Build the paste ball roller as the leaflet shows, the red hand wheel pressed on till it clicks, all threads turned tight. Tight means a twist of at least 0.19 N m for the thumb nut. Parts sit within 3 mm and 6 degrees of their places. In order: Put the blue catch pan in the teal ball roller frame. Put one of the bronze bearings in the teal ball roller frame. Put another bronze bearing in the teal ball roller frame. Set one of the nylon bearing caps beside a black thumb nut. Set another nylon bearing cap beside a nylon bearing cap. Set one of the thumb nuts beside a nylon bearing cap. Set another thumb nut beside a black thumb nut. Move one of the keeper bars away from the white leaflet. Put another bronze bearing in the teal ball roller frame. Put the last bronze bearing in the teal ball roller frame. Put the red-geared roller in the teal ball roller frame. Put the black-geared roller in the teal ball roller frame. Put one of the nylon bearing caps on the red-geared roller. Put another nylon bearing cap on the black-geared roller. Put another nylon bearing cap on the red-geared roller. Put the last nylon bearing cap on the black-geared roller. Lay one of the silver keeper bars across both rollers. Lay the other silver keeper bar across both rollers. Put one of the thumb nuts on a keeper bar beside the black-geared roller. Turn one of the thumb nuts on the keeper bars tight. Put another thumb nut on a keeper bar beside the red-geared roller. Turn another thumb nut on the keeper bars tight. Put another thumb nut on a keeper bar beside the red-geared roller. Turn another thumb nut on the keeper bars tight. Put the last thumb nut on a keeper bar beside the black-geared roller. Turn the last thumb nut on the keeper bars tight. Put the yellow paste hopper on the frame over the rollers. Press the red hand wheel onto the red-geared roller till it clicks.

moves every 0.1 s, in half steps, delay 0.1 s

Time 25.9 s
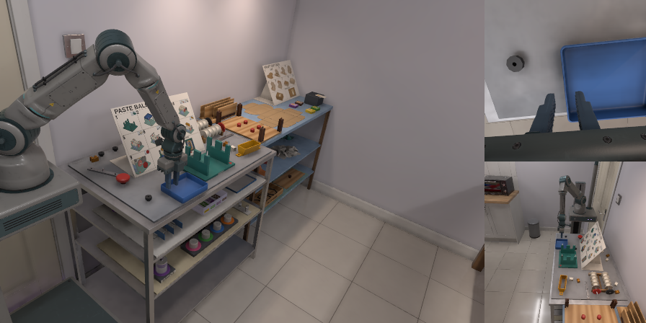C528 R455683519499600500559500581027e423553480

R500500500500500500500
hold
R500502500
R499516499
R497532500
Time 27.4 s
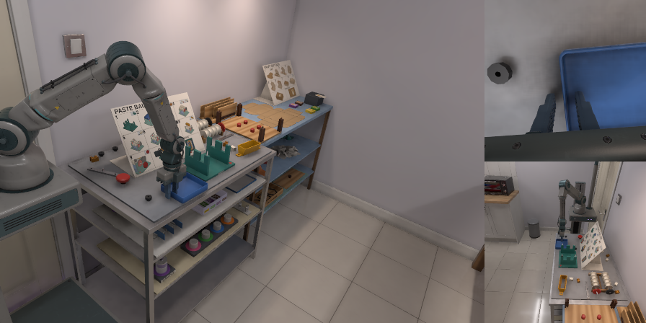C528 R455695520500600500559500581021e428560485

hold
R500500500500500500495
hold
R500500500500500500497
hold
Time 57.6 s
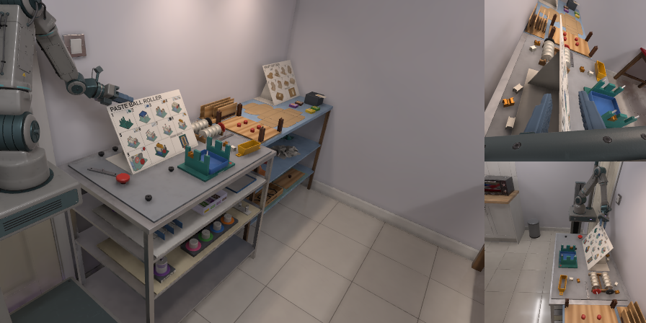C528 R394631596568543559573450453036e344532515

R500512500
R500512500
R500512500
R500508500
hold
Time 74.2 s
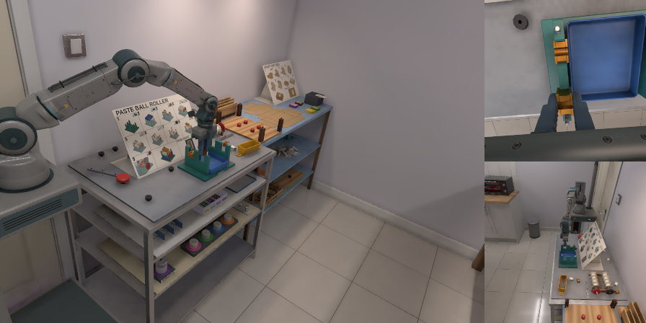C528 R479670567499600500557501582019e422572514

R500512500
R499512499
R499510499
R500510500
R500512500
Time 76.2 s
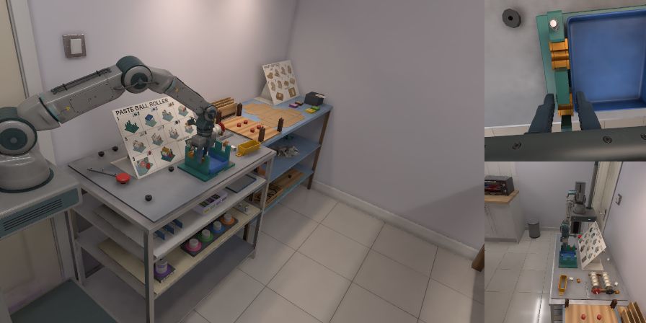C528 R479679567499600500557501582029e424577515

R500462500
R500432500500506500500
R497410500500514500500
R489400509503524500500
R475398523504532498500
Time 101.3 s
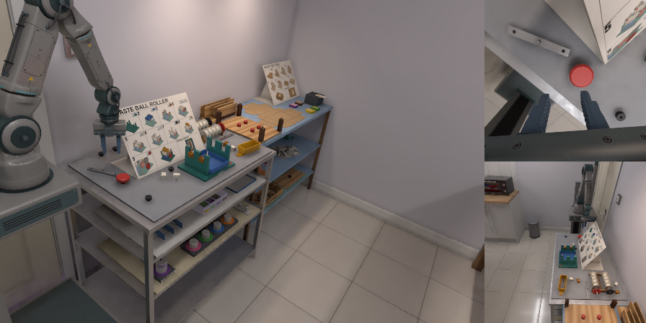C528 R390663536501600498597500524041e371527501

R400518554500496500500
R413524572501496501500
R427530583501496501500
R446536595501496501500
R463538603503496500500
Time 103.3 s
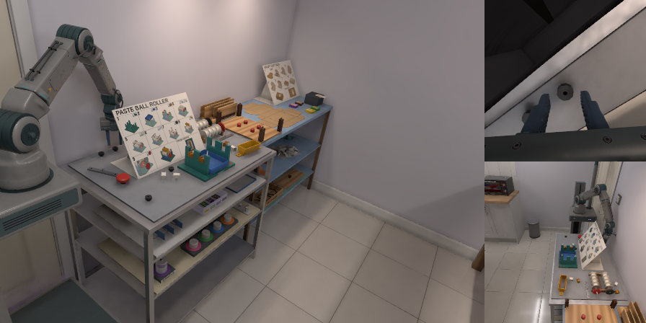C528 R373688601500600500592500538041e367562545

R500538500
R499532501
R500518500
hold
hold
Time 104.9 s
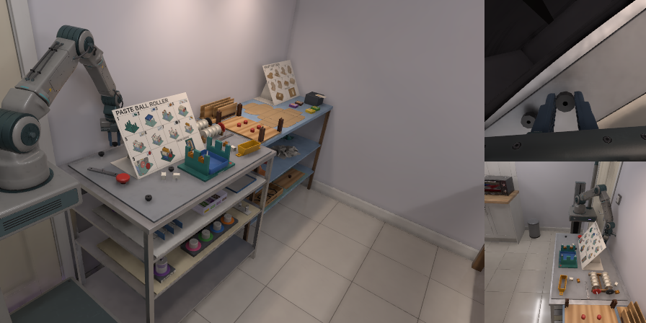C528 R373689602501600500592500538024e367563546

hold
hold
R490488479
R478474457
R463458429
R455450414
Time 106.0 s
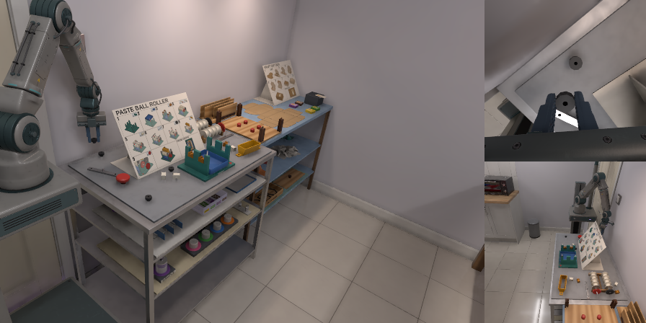C528 R359673573501600500592499538024e358539526

R537490391500500497500
R567504403
R586512418
R600514435500500500500
R609510446
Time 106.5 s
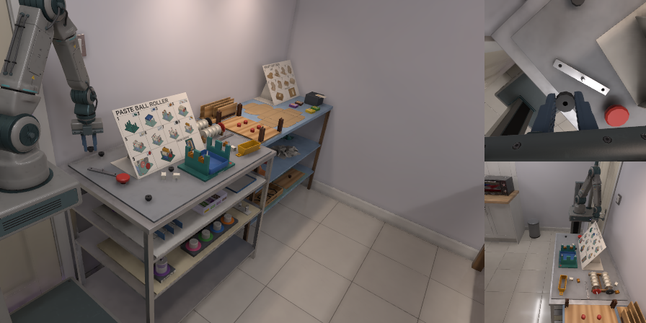C528 R370670547502600501592498538024e363531513

R613508456500500503500
R617510467
R618518477500500503500
R616528488499500501500
R612542501
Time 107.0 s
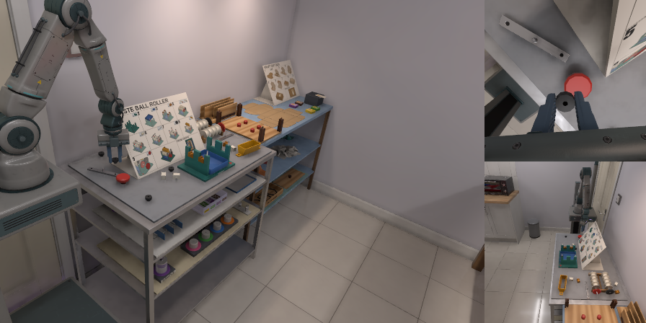C528 R399674536499600501592500538024e385533506

R607554515
R594560523
R577560523500500497500
R547556517
R521546509500500497500
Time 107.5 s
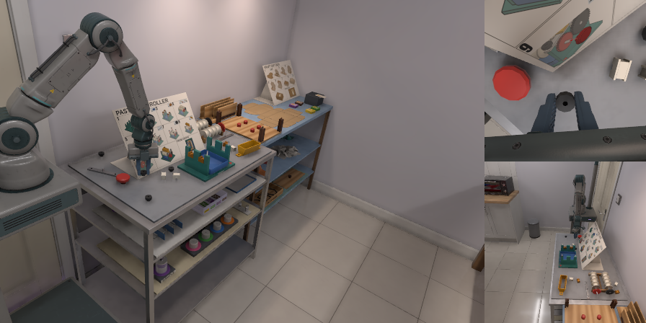C528 R424687540499600500592501538024e405548510

R506526503
R501510501
hold
hold
hold
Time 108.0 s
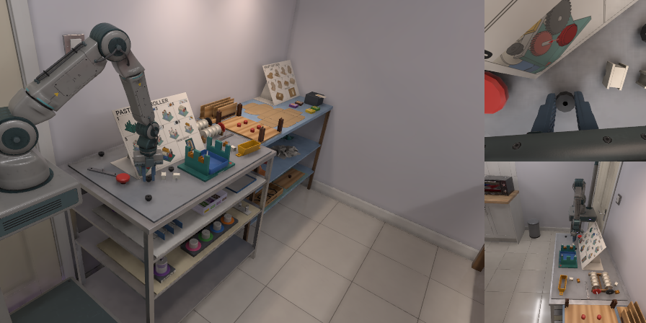C528 R427694541500600500592500539024e408553514

R499504499
R499508499
R500512500
R500512500
R500510500
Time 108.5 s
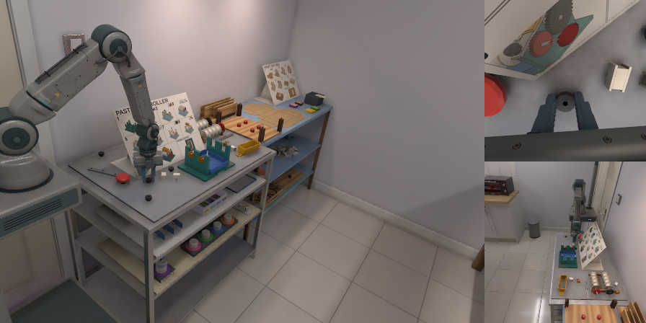C528 R427695541500600500592500539024e408554515

R500500500
hold
hold
hold
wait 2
R500500500500500500517
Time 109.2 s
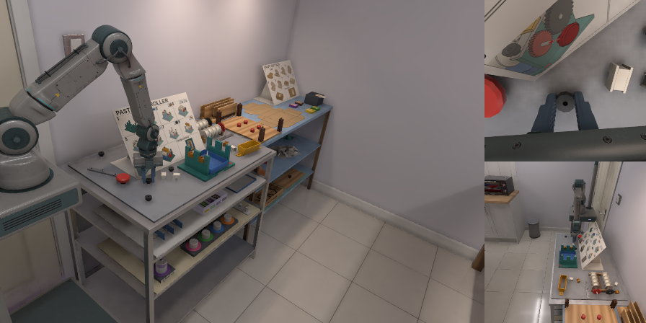C528 R427696541500600500592500539024e408555515

hold
hold
hold
hold
R500484500
R500460500
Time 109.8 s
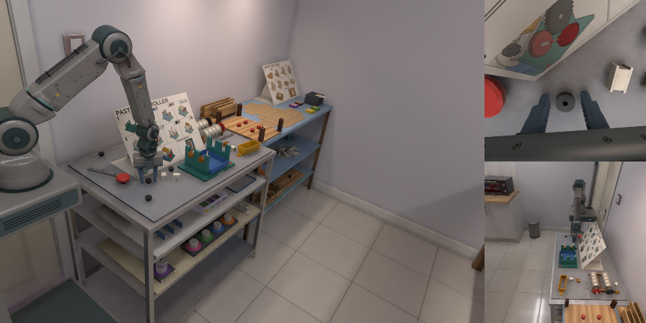C528 R427696541500600500592500539041e408555515

R480438495500498500500
R447430489500494500500
R416432484500490500500
R402440481500488500500
R393452485499488501500
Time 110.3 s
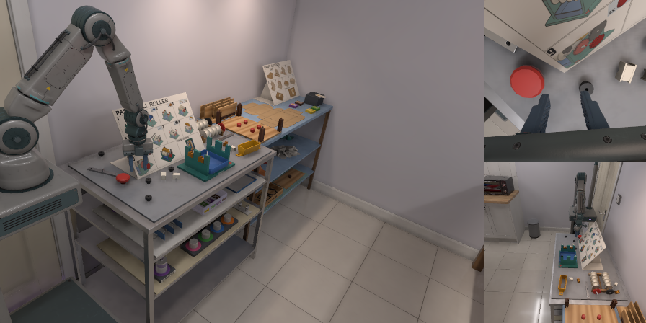C528 R415680538500600500590500543041e398542509

R388462490499488501500
R383474499500488500500
R383486505500488500500
R383494516499488501500
R385500529499488501500
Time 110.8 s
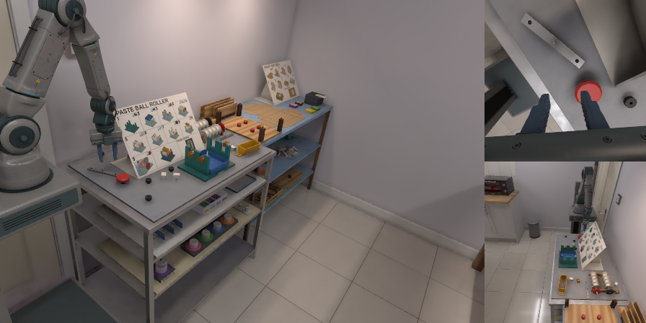C528 R386672537501600500585500552041e378532507

R392504547500486500500
R404506566500484500500
R420508584500482503500
R436512597500482503500
R455518606501484501500
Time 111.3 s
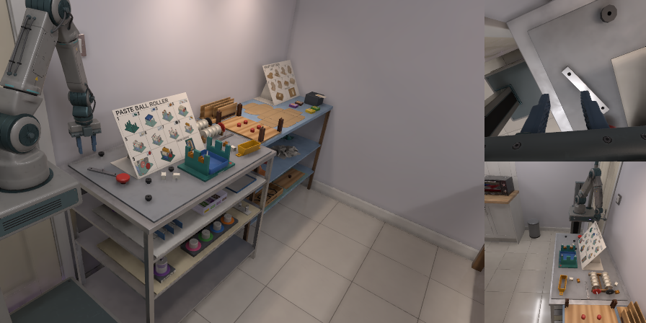C528 R361674553500600500577500564041e363534517

R473524612500486500500
R500532610500488500500
R527542605501490501500
R536548581501494501500
R527552550
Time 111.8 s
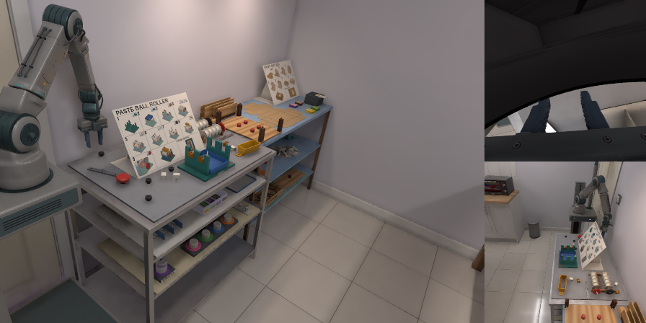C528 R360682581500600499569501572041e364547533

R513538521501498499500
R504518504
hold
R501500499
hold
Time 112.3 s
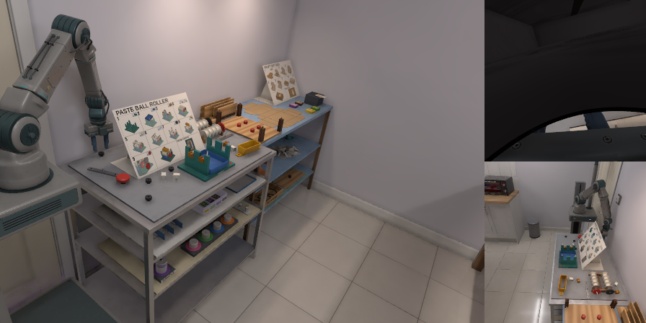C528 R362688585500600500569500573041e367555540

R499512501
R499528501
R499536501
R500534500
R500520500
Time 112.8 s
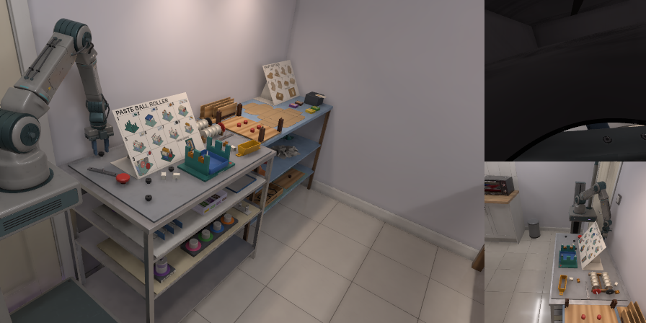C528 R362694586500600500569500573041e366558542

hold
R500500500
R500500500500500500460
hold
hold
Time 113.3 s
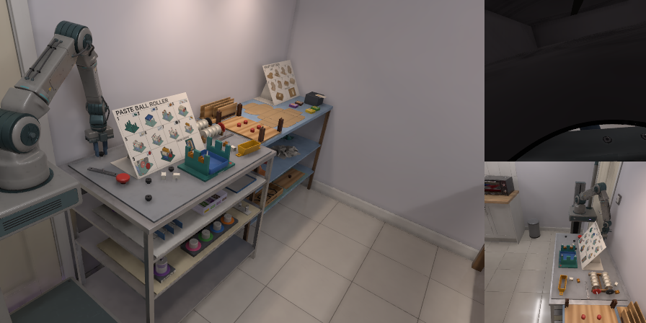C528 R362696586500600500569500573024e366560544

hold
R500496497
R500484500
R500470500
R500464500
R500468497
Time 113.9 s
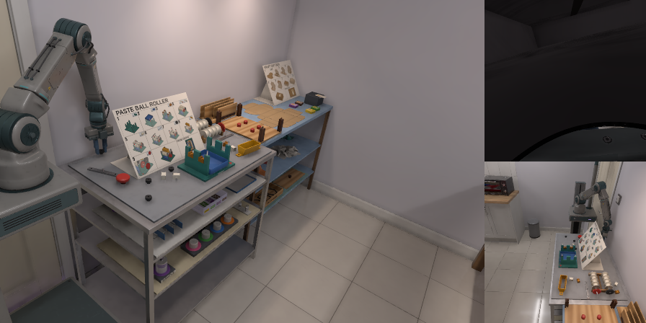C528 R362692586500600500569500573024e366558542

R500480500
hold
hold
hold
R494486478499500501500
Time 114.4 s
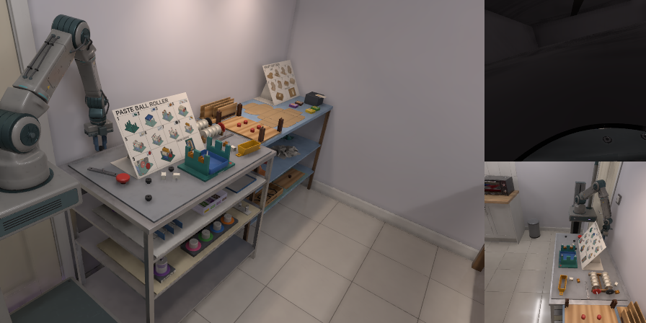C528 R362688586500600500569500573024e367555540

R485470452496500502500
R481452424494500500500
R483446404494500500500
R496448391
R512458385
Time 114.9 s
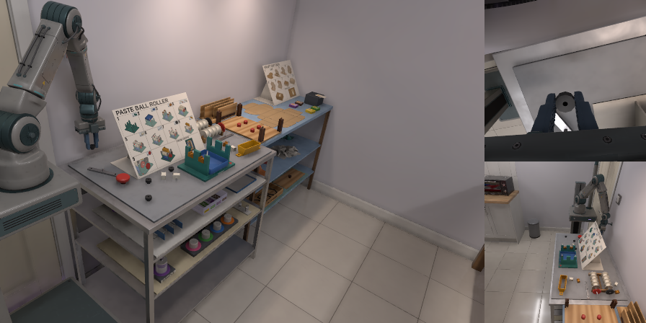C528 R358679569500600497569503573024e365545531

R534472389
R555484395500500500500
R577494410
R593500423503500500500
R606504441
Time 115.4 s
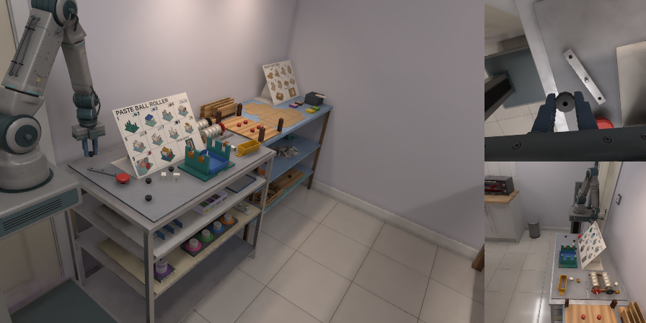C528 R371673543499600497569502573024e370533514

R612508455
R618514466
R620516473
R620520478
R618526480
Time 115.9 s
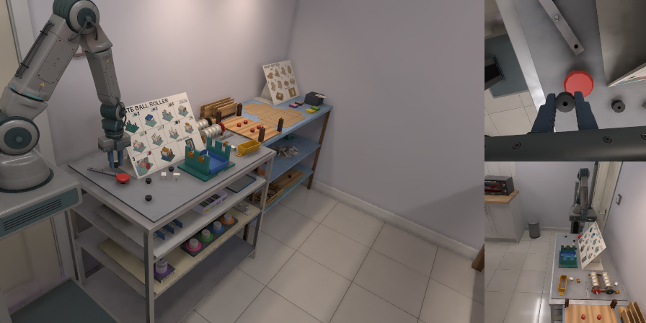C528 R400676532499600498569502573024e388535505

R616534483501500499500
R614540487
R606544490503500497500
R592548493e561550497
R559548496e544546509
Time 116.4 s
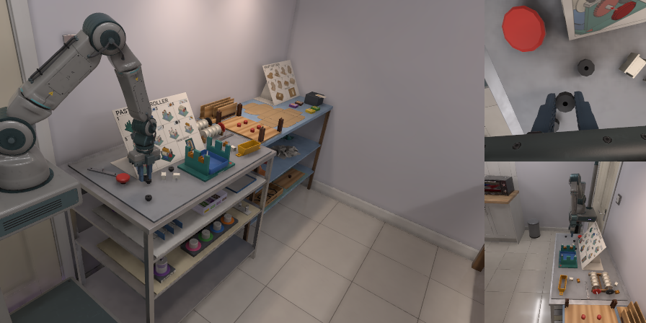C528 R429686529499600499569501573024e409545500

R527544498e529536516
R507526501e512520514
Re502508507
R500500500
hold
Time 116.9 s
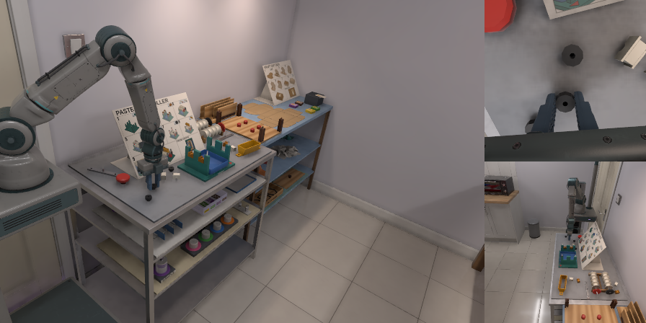C528 R435694528500600500569500573024e416553502

hold
R500504500
R500508500
R500512500
R500512500
R499510499
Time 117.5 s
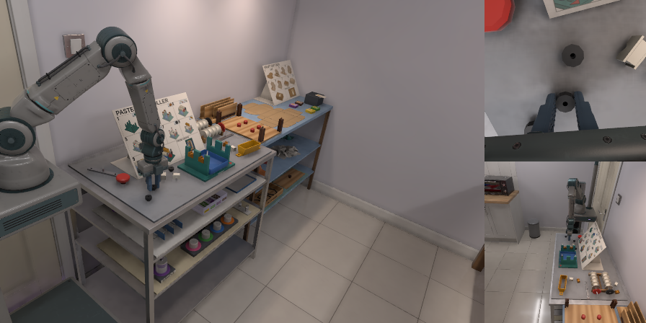C528 R435695528500600500569500573024e416554503

R500506500
R500500500
hold
hold
hold
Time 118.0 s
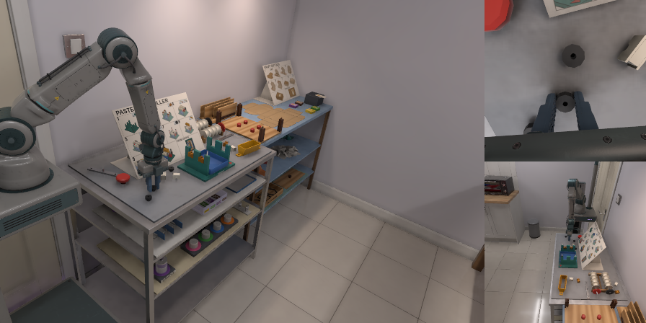C528 R435696528500600500569500573024e417555503

hold
hold
R500500500501500501517
hold
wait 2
R499486499
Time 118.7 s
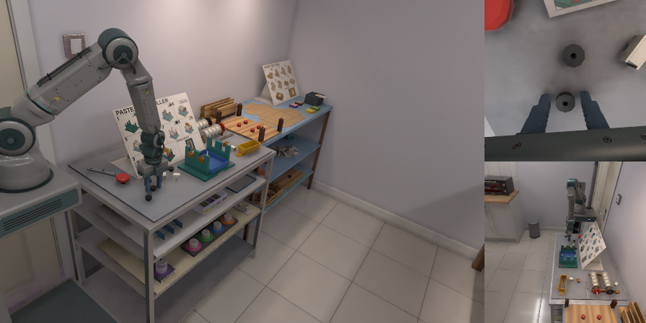C528 R435696528499600500569500573041e417555502

R497462497
R490428488500496500500
R475400471500488500500
R454388464500482500500
R427396472500480500500
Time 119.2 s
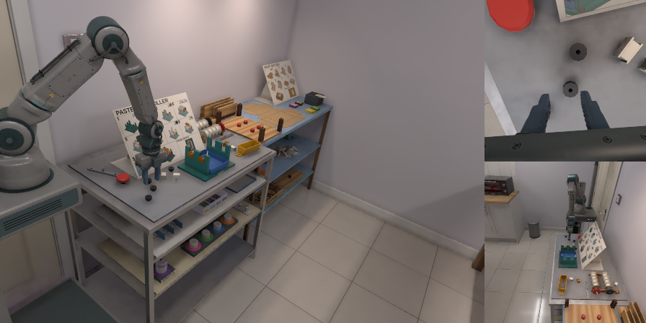C528 R433683526500600500566500575041e411544494

R401416491499480501493
R383438507499480501500
R373456520499482501500
R371472535500482500500
R376486553500480500500
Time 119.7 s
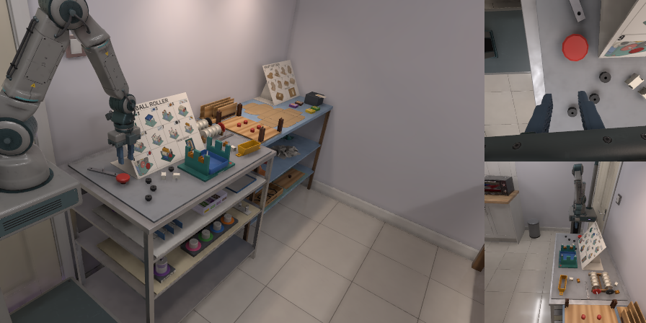C528 R408662524500600500552500585034e388527485

R382500570500478503500
R395520582500478503500
R410544589500478503500
R438574579500478500500
R475602562500478500500
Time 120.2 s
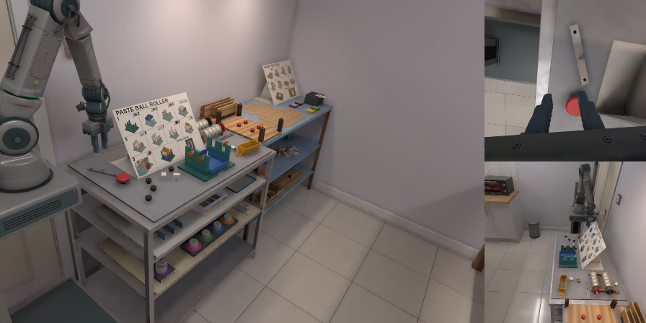C528 R379665542500600500535500594034e379529500

R500608538501482501500
R509590520501488501500
R509556508
R504524501501498499500
hold
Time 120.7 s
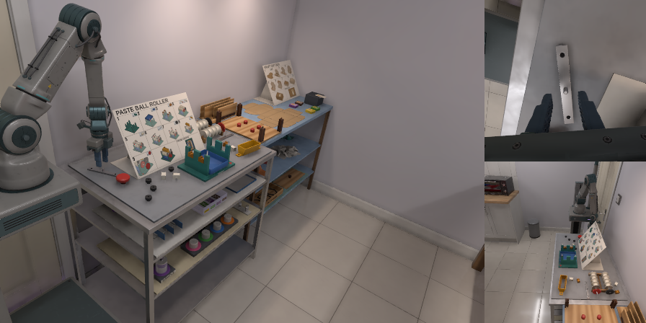C528 R377687551499600499522501598034e382545524

hold
hold
R500520500
R499540499
R497544500
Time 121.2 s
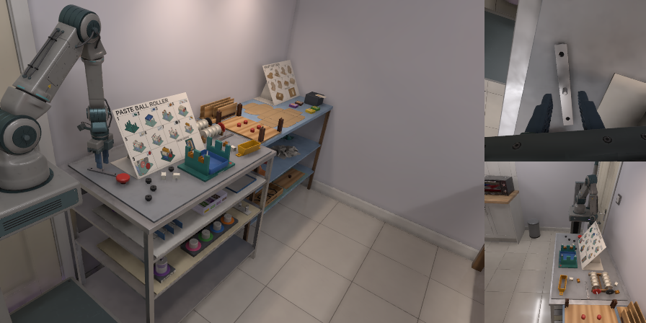C528 R377689551500600500522500598034e381546526

R500534500
R501518499
hold
hold
R500500500500500500466
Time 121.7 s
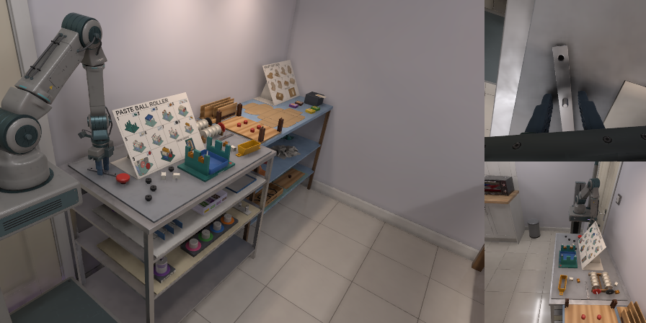C528 R377696551500600500522500598034e379551533

hold
hold
hold
R500498500
R500486500
R500472500
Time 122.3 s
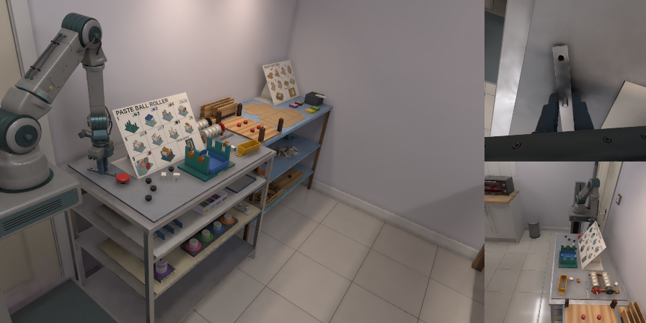C528 R377696551500600500522500598017e379551533

R500462500
R500462500
R500476500
hold
hold
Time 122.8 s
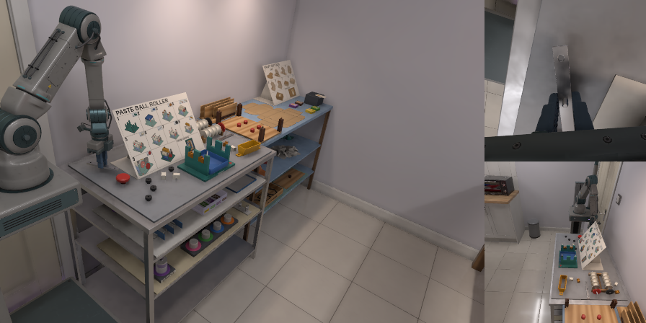C528 R377689551500600500522500598017e381546526

hold
R491482486500496500500
R484460471500490500500
R489434448500480500500
R508422430500470500500
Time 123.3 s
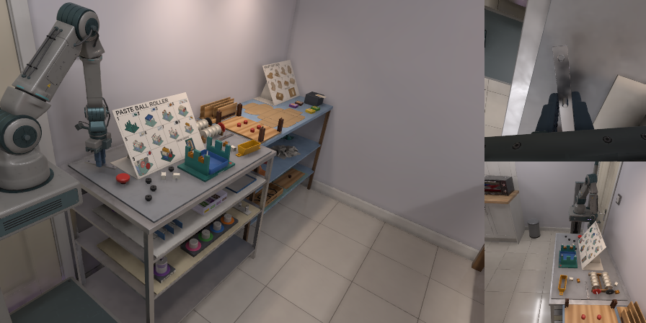C528 R375685548500600500519500598017e380542523

R549430428500464500500
R587450437500462500500
R613470453499462501500
R625484464499464501500
R630496477500468500500
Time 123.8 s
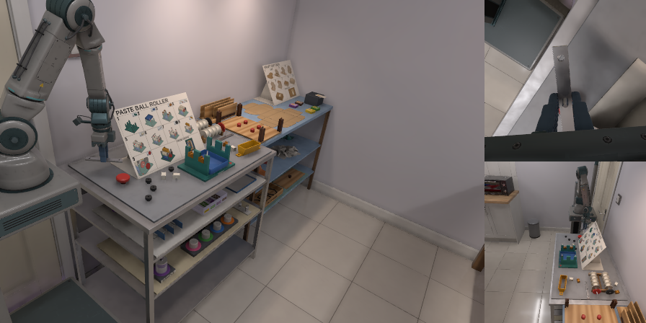C528 R389670533500600500488500599017e390532496

R630506488501472499500
R630514496501474499500
R630520502500474500500
R629524506499476499500
R626528509500478497500
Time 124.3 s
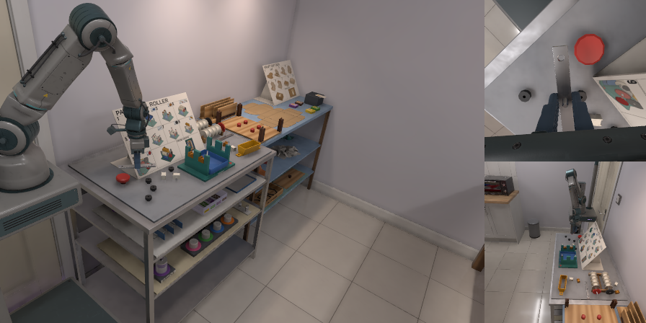C528 R423672530499600500463500593017e411541482

R623534512501476499500
R619544514500476500500
R599562517500478500500
R574574521500480497500
R542568517500486497500
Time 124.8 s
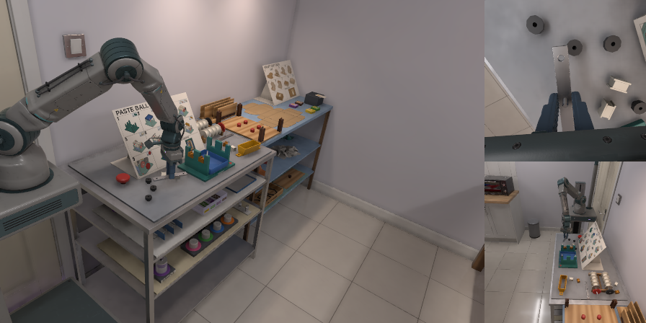C528 R453683533499600499445500583017e429560478

R517552511501492499500
R504528504
R499508501
hold
hold
